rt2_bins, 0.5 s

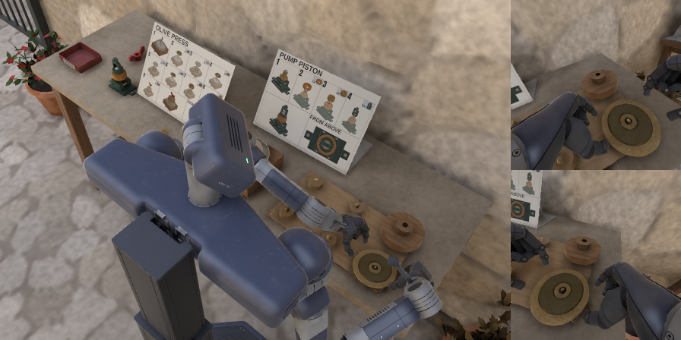R 411 -349 64, 4 42 -91, 99 -10 0, 33, tips 15 14 124, 15 79 126, 6 44 75, -10 40 66, -21 39 60. L 427 -203 64, -4 -42 -91, -99 10 0, 33, tips 15 -14 124, 15 -79 126, 6 -43 74, -10 -40 66, -21 -39 60. Base. Camera -357 -465 1315, 49 42 -76, 65 -76 0

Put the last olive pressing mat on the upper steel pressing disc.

0 127 131 94 129 127 127 182 128 128 128 128 129 128 128 128 128 128 128 128 128 128 128 126 127 93 128 128 128 183 128 128 128 128 128 128 128 128 129 128 128 128 128 128 128 128 128 128
